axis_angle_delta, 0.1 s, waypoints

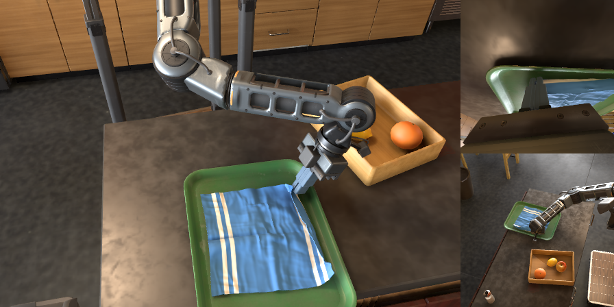R 852 103 32, -2 -38 -92, 99 8 -6, 2. Camera 1357 -230 750, -65 22 -72, 31 95 0

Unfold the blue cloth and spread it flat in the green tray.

position: 0.1 -0.1 0.0; rotation: 0.99 0.06 -0.09 0.4; gripper: 2.4
